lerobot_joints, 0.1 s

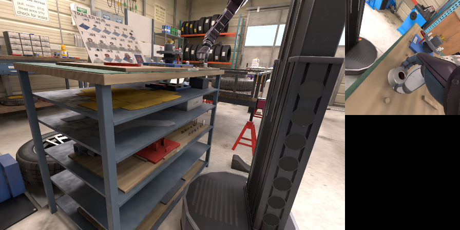R joints 49 83 -103 81 152 -44 -125, 282 -407 896, 0 0 -100, 26 97 0, 41, tips 13 11 104, 20 65 105, 6 64 105, -8 34 51, -18 34 46. Torso joints 823. Base. Camera 131 707 891, 28 -91 -30, -95 -31 5
{"j1.pos": 48.9, "j2.pos": 82.5, "j3.pos": -103.3, "j4.pos": 80.7, "j5.pos": 152.4, "j6.pos": -44.2, "j7.pos": -124.6, "grip.pos": 51, "thumb_x.pos": 12.6, "thumb_y.pos": 11.3, "thumb_z.pos": 104.3, "index_x.pos": 20.0, "index_y.pos": 64.8, "index_z.pos": 105.1, "middle_x.pos": 5.5, "middle_y.pos": 64.4, "middle_z.pos": 105.2, "ring_x.pos": -7.9, "ring_y.pos": 33.8, "ring_z.pos": 50.8, "little_x.pos": -17.8, "little_y.pos": 33.6, "little_z.pos": 45.7, "t1.pos": 823.1, "forward.pos": 0.0, "left.pos": 0.0, "turn_left.pos": 0.0}

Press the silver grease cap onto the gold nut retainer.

{"j1.pos": 49.4, "j2.pos": 83.0, "j3.pos": -103.2, "j4.pos": 81.5, "j5.pos": 151.6, "j6.pos": -44.1, "j7.pos": -123.6, "grip.pos": 32, "thumb_x.pos": 13.8, "thumb_y.pos": 31.1, "thumb_z.pos": 100.5, "index_x.pos": 18.9, "index_y.pos": 55.3, "index_z.pos": 103.4, "middle_x.pos": 5.4, "middle_y.pos": 54.7, "middle_z.pos": 102.4, "ring_x.pos": -7.9, "ring_y.pos": 33.8, "ring_z.pos": 49.1, "little_x.pos": -17.7, "little_y.pos": 33.6, "little_z.pos": 44.6, "t1.pos": 823.2, "forward.pos": 0.0, "left.pos": 0.1, "turn_left.pos": 0.0}
